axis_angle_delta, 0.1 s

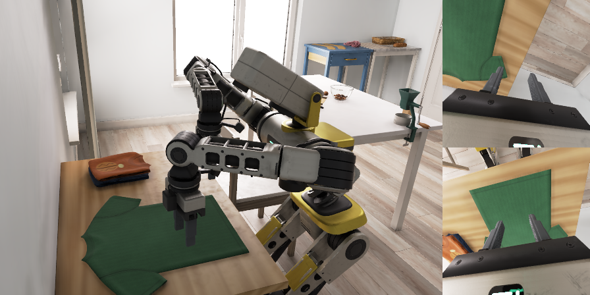R 340 21 210, 0 -2 -100, 0 100 -2, 53. L 477 258 190, 0 -2 -100, -14 99 -2, 53. Base. Camera 659 933 710, -33 -85 -41, -94 35 3

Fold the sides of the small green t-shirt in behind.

right position: -1.9 3.9 -2.5; rotation: -0.37 -0.92 0.15 0.1; gripper: 4.2
left position: 2.8 -1.1 -2.4; rotation: -0.12 -0.12 0.98 4.1; gripper: 4.2
base: 0.0 0.0 0.0
